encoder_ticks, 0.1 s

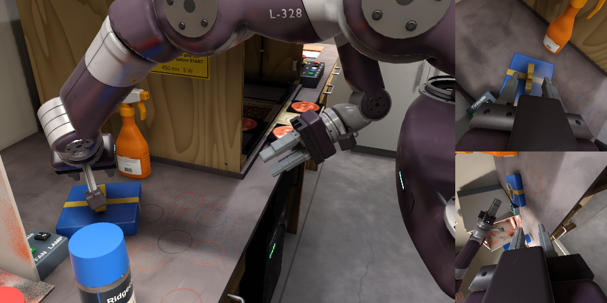R joints 17 25 67 112 -43 -77 71, 363 -124 127, 73 48 -49, -41 -28 -87, 30. L joints -3 59 24 52 69 34 -107, 668 35 132, 41 -55 -73, -81 -58 -2, 50. Torso joints 822. Camera 216 514 501, 31 -82 -47, -93 -36 1
2236,2327,2814,3323,1559,1171,2852,30,2010,2722,2319,2636,2832,2439,830,50,822

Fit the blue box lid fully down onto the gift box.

2235,2326,2813,3324,1560,1172,2854,30,2019,2690,2325,2661,2820,2449,834,50,822
